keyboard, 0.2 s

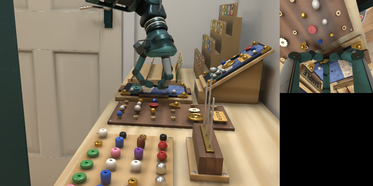R 52 213 807, 1 100 -1, -41 2 91, 20, tips 0 -18 136, 16 9 136, -16 9 135. Base. Camera 248, 0 27 96, 100 -2 0

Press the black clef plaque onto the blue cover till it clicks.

> d5 f2 w42 i1 x3
